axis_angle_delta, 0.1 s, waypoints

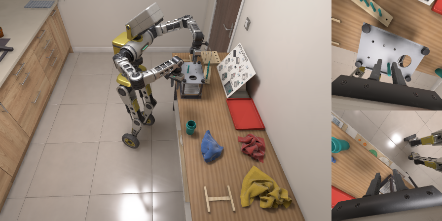R 430 -142 228, 0 0 -100, -99 13 0, 33. L 460 148 266, 0 0 -100, 56 -83 0, 27. Base. Camera 825 -1172 1238, -27 60 -76, 90 44 3

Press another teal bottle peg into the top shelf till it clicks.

right position: -0.1 -0.1 0.0; rotation: -0.02 0.02 1.00 0.6
left position: 4.9 7.8 -4.0; rotation: 0.01 0.01 1.00 12.6; gripper: 2.7
base: 0.0 0.0 0.0
